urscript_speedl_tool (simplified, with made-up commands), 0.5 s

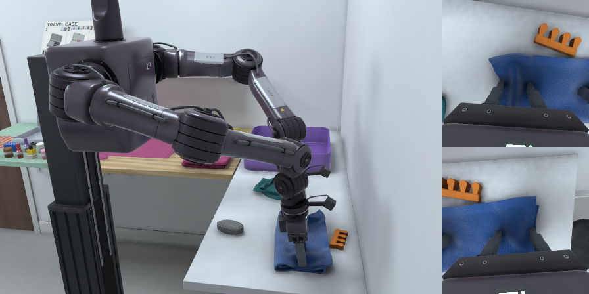R 187 624 905, 15 99 -3, -19 0 -98, 60. L 220 624 1085, 15 99 -3, -19 0 -98, 50. Base. Camera 645, -1 33 94, 100 4 0

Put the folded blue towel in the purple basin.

right: speedl(in_tool([0.000, -0.029, 0.002, 0.00, 0.00, 0.00]), a=5)
right: rq_move(161)
left: speedl(in_tool([0.000, 0.029, 0.000, 0.00, 0.00, -0.01]), a=5)
left: rq_move(191)
set_base([0.000, 0.000, 0.000])
